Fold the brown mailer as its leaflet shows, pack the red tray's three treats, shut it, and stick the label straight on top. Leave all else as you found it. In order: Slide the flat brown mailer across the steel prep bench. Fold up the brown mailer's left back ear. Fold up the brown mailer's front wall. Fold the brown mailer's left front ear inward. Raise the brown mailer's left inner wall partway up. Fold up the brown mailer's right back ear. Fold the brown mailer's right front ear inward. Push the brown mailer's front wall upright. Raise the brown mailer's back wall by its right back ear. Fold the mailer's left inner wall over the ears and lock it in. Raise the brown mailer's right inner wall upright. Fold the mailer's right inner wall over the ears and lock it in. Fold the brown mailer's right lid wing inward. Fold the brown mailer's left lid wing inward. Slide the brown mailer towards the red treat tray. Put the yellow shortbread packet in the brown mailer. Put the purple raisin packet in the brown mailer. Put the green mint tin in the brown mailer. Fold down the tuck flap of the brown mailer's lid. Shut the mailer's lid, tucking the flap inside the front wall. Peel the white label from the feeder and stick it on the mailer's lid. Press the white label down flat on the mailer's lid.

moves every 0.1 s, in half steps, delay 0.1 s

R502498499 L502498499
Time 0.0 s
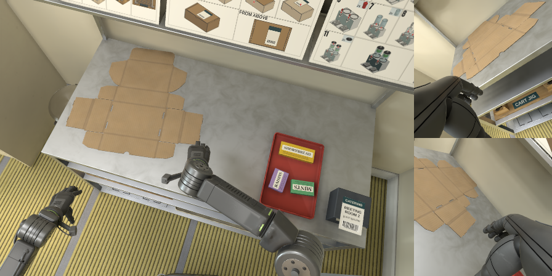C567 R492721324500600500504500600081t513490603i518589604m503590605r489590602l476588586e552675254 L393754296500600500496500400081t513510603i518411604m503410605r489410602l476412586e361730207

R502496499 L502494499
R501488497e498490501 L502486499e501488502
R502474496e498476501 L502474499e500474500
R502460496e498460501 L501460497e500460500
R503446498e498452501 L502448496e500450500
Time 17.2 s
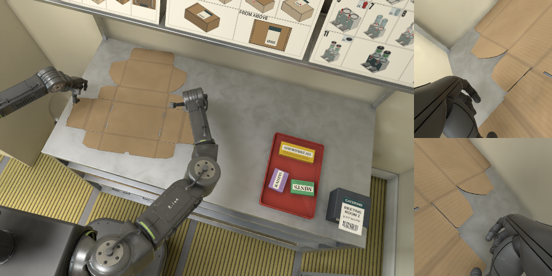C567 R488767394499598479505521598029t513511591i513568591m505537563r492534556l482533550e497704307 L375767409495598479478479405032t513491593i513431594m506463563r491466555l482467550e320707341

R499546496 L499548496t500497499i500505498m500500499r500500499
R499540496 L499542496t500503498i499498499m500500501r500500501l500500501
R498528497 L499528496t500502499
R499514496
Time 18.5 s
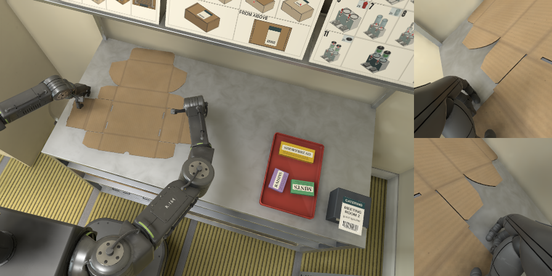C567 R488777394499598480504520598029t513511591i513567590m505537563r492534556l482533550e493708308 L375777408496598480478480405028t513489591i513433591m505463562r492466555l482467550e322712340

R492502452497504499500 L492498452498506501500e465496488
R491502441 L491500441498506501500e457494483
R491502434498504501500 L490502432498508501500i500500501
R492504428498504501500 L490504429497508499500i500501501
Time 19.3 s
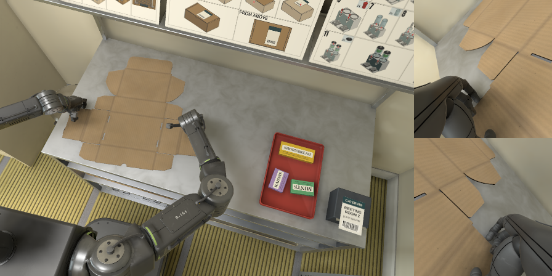C567 R486776377498598481509519598029t513511591i513569592m505537563r492534556l482533550e507707294 L373777392495598481472481406030t513489591i513431592m505463562r492466555l482467550e309711334

R489502427 L487502431497508502500i500502500
R488502429497506502500 L487500431496508501500
R488502429498506501500i500499500 L487500431497508499500i500501500
R488502429 L485500432
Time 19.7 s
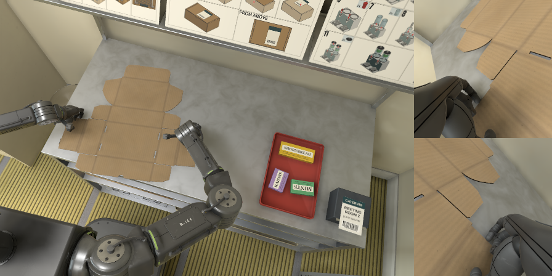C567 R484776366498598480511520597029t513511591i513568592m505537563r492534556l482533550e513706286 L371777381493598481468480407029t513489591i513433592m505463562r492466555l482467550e303711330

R486502427497506499500 L485500432498506501500
R485502428 L483500432
R486502430498506501500 L483500432
R486502430498506501500 L484500445e475488481
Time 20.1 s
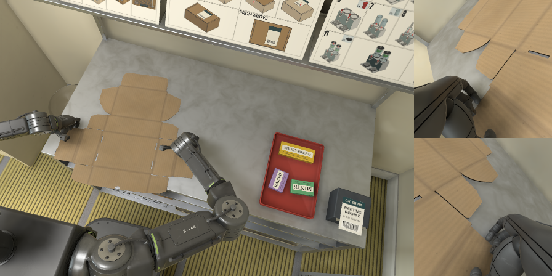C567 R482777355497598480515520597029t513511591i513567592m505537563r492534556l482533550e516706279 L369777370493598481465480408029t513489591i513433591m505463562r492466555l482467550e297710325

R486502430 L491500465
R483500429497504499500 L496500483
R481500430497504499500 Li500499500
R481502430e513488467
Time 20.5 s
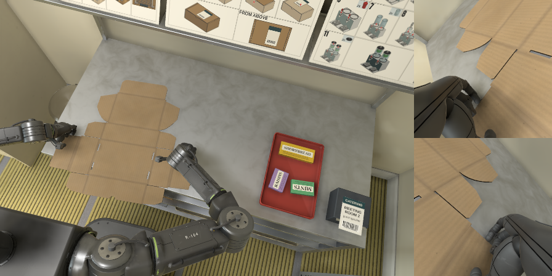C567 R479777345496598480517520596029t513511591i513567592m505537563r492534556l482533550e519705272 L367777364492598481465479409029t513489591i513433591m505463562r492466555l482467550e294709323

R481502430498502501500
R485500442
R490500461
hold
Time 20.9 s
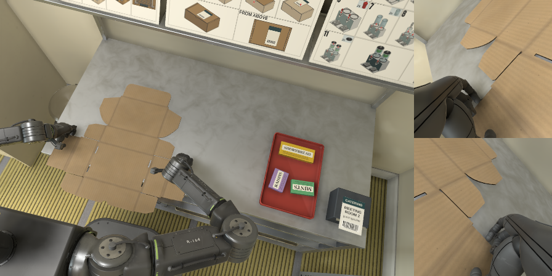C567 R476777334496598480518520596029t513511591i513567592m505537563r492534556l482533550e521703266 L367777363492598481465479409029t513489591i513432591m505463562r492466555l482467550e294708323

Ri500501500
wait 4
L497502499i500500501
hold
hold
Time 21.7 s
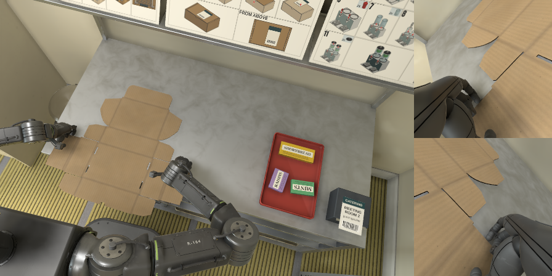C567 R476777332496598479518521596029t513511591i513568591m505537563r492534556l482533550e522702265 L367777364492598481465479409029t513489591i513433591m505463562r492466555l482467550e294708323

Li499499501
Ri500499500
L499502498500500500500
hold
Li499498501
R498496501 L498498501500502500500
R500486507504494499500 L500486507503506498500
R500474514507488500500 L505474514507514495500i499497501
R502464521514476500500 L509466520512524492500i500499500
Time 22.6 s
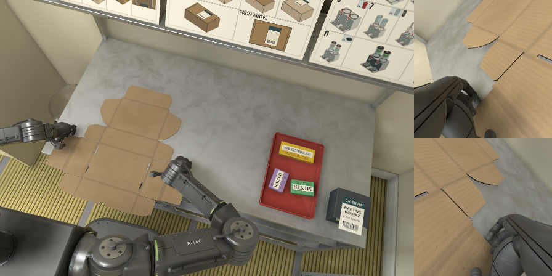C567 R476776332496598480518521596029t513511591i513567591m505537563r492534556l482533550e522702265 L366777364492598481464480409029t513489591i513432592m505463562r492466555l482467550e293708322

R501462523520468501500 L512462521515532490500i500501499
R502462525523462501500 L513460523517538486500
R501462526524458503500 L513460523519540485500
R502460528524458503500 L512462525520542484500
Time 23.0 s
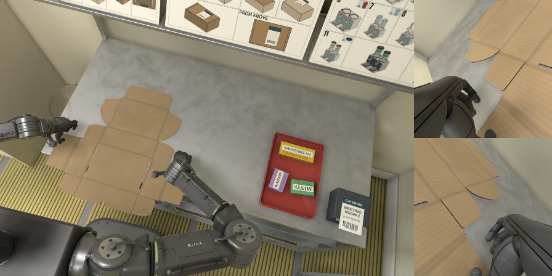C567 R476771336498599488502512599028t513511591i513567591m505537563r492534556l482533550e523699263 L368771368495599489449488415029t513489591i513432591m505463562r492466555l482467550e292705322

R502462528526458502500 L512462525521542485500
R502462528526460502500 L512462525520542486500
R502466525523464501500 L512464521517538486500
R503476515516474501500 L507476514512526489500
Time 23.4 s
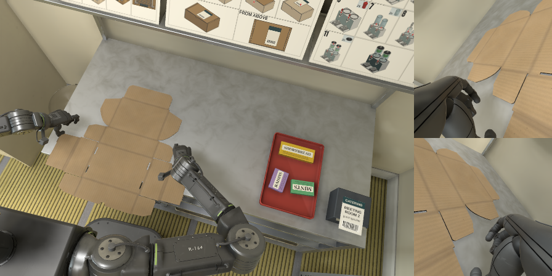C567 R477764341498600502478498598028t513511591i513567591m505537563r492534556l482533550e524696260 L371765372502600501430502429029t513489591i513432591m505463562r492466555l482467550e289702321

R500488507508486502500
hold
hold
L499498498
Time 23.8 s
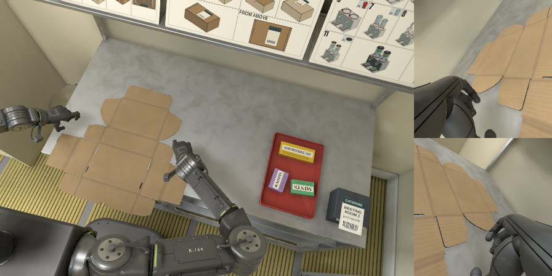C567 R477761344497600508468491594028t513511591i513567591m505537563r492534556l482533550e524695259 L372762375507600505422509438029t513489591i513432591m505463562r492466555l482467550e289700321

hold
hold
R501498497
L499498498
hold
R498498497
L501498497
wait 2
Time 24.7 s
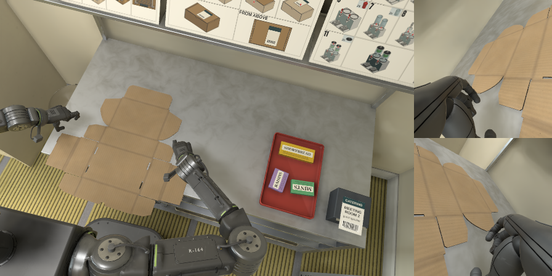C567 R477761344497600508468491594028t513511591i513567591m505537563r492534556l482533550e524694259 L372762375507600505422509438029t513489591i513432591m505463562r492466555l482467550e289700321

B498500499
B488501496
R501498497 B473502492
B458502487
